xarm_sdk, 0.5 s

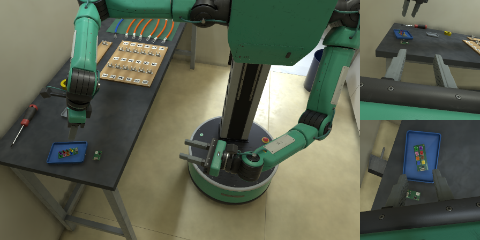R 488 -664 976, 16 -38 -91, -92 -40 0, 42. L 513 -275 960, -21 -98 0, -98 21 0, 46. Camera 1005 -245 1679, -65 -7 -76, -10 99 0
right.set_servo_cartesian([487.7, -663.7, 976.0, 179.8, -24.3, -66.3])
right.set_gripper_position(325)
left.set_servo_cartesian([512.7, -275.1, 960.2, 115.7, -89.8, -37.8])
left.set_gripper_position(356)

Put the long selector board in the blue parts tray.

right.set_servo_cartesian([486.1, -664.9, 975.3, 179.8, -24.4, -66.4])
left.set_servo_cartesian([512.3, -275.2, 960.3, 116.3, -89.7, -38.4])
